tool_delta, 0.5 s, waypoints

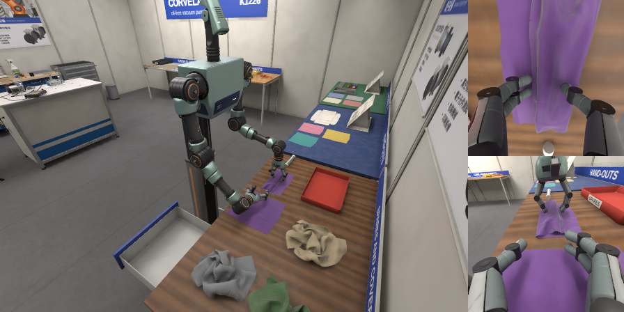R 143 862 936, 52 31 80, 84 0 -54, 59, tips 0 -39 146, 12 37 147, -12 38 147. L 280 890 1092, 6 100 -4, -83 7 55, 45, tips 0 32 145, 12 -30 146, -12 -31 146. Base. Camera 1716, -1 55 84, 100 2 0

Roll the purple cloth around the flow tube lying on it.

R500500500500500500501t500500500i500500500m500500500 L500500504500500500492t500495500i500504500m500504500 B500500500
